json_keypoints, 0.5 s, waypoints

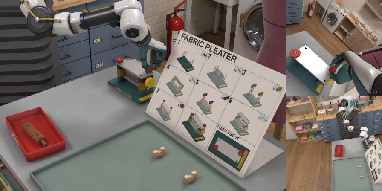R 535 -417 114, -1 0 -100, 72 70 -1, 17, tips 14 31 124, 25 62 125, 6 63 125, -10 43 56, -22 42 51. Base. Camera 433 -1702 786, 5 85 -52, 100 -6 0
{"arm": {"points": [535.6, -416.8, 233.8, 521.4, -429.8, 114.0, 547.7, -404.1, 113.7], "thumb": [13.6, 31.1, 123.9], "index": [24.7, 62.4, 124.7], "middle": [5.7, 63.3, 124.7], "ring": [-10.3, 43.3, 56.0], "little": [-21.9, 41.6, 50.7]}, "base": [0.0, 0.0, 0.000]}

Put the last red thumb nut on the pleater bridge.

{"arm": {"points": [534.3, -415.7, 233.2, 522.9, -413.5, 113.2, 544.9, -417.2, 113.1], "thumb": [16.5, 50.0, 117.9], "index": [23.2, 56.9, 123.3], "middle": [5.2, 53.7, 121.0], "ring": [-10.6, 42.8, 55.7], "little": [-21.3, 41.1, 51.0]}}
